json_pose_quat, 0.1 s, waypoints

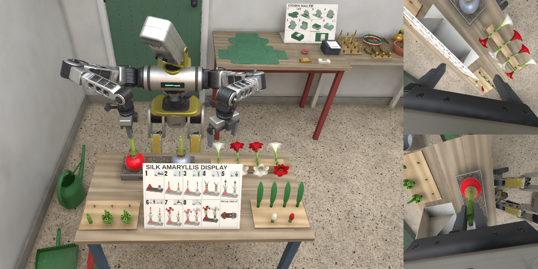R 358 -184 269, 0 0 -100, -100 -3 0, 16. L 500 222 380, 0 0 -100, -57 82 0, 110. Base. Camera 1415 104 1254, -73 3 -68, 1 100 3
{"right": {"position": [0.358, -0.184, 0.269], "rotation": [0.000, 0.717, -0.697, -0.001], "gripper": 0.016}, "left": {"position": [0.500, 0.222, 0.380], "rotation": [0.000, 0.300, -0.954, 0.000], "gripper": 0.110}, "base": [0.000, 0.000, 0.000]}

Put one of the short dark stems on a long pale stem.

{"right": {"position": [0.357, -0.184, 0.263], "rotation": [0.000, 0.714, -0.700, 0.002], "gripper": 0.000}, "left": {"position": [0.500, 0.221, 0.380], "rotation": [0.000, 0.297, -0.955, 0.002]}}
